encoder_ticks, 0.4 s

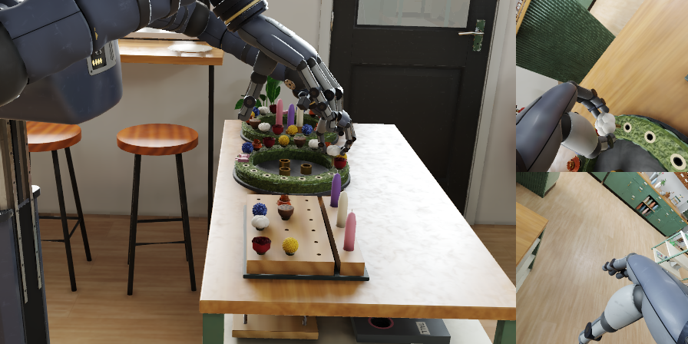R joints 91 66 -71 122 -109 86 -126, 500 -268 410, 0 0 -100, 100 0 0, 96, tips 15 -12 123, 21 106 124, 4 106 125, -13 107 122, -28 104 102. L joints 42 75 -65 90 44 -40 37, 529 525 116, -2 21 -98, -99 -11 0, 31, tips 15 -24 124, 24 -70 125, 6 -70 125, -10 -43 56, -22 -42 51. Torso joints 799. Base. Camera 603 -1109 640, -15 93 -34, 98 18 3
3089,2803,1245,3431,812,3023,609,96,15,-12,123,21,106,124,4,106,125,-13,107,122,-28,104,102,2522,2903,1310,3068,2548,1592,2473,31,15,-24,124,24,-70,125,6,-70,125,-10,-43,56,-22,-42,51,799,0,0,2048

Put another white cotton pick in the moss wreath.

3089,2803,1246,3431,812,3023,609,96,15,-12,123,21,106,124,4,106,125,-13,107,122,-28,104,102,2504,2885,1306,3049,2521,1610,2493,17,16,-32,123,23,-66,125,6,-66,124,-10,-43,56,-21,-42,51,799,0,0,2048
